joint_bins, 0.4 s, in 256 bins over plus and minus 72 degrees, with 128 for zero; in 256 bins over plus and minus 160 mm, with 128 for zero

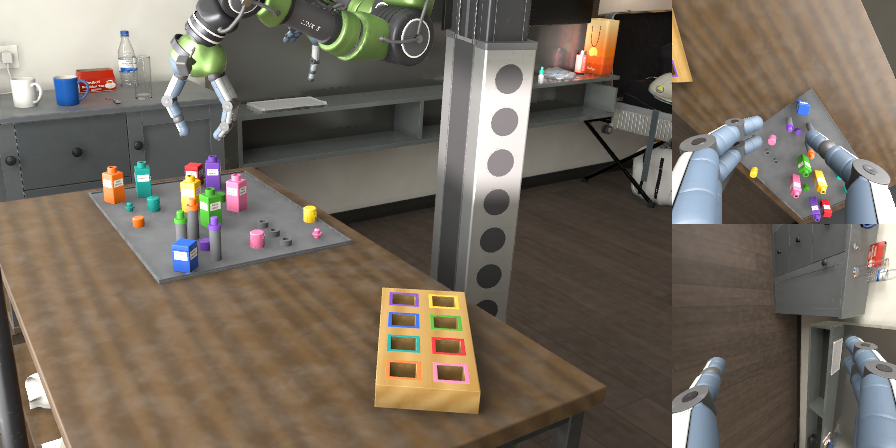R joints 66 -17 125 0 -109 0, 225 -541 259, 26 -58 -77, 31 -71 63, 126, tips 0 -75 146, 12 74 147, -12 74 147. L joints 26 10 102 29 -85 135, 534 380 282, -1 1 -100, 92 -40 -2, 46, tips 0 32 145, 12 -31 146, -12 -31 146. Torso joints 816. Base. Camera 560 1581 574, -19 -91 -36, -98 20 2

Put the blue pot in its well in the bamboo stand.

128 128 128 128 128 128 255 128 128 128 128 128 128 128 128 128 128 128 128 128 128 128 95 128 128 128 128 128 128 128 128 128 128 134 121 120
